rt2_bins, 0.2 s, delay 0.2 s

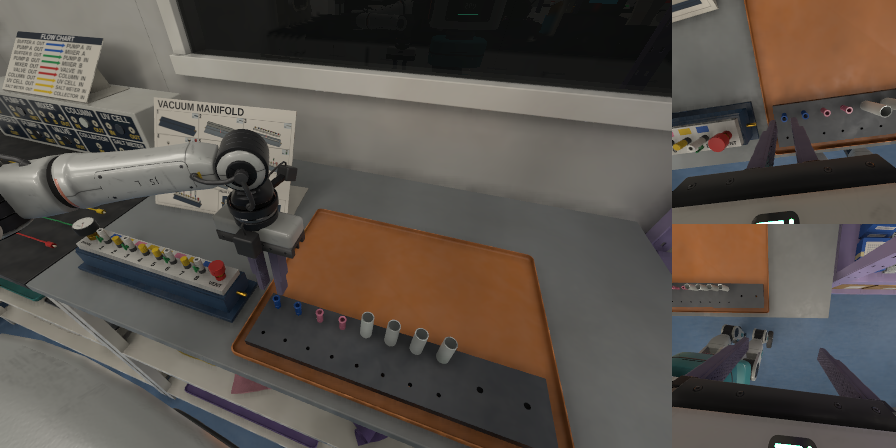R 307 -316 405, 0 0 -100, 0 -100 0, 128. L 378 288 95, 0 1 -100, 14 -99 -1, 26. Base. Head 27 42. Camera 145 38 534, 66 34 -67, 45 -89 0

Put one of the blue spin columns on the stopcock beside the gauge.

0 128 128 128 128 128 128 0 128 128 126 128 128 128 203 128 128 128 128 128
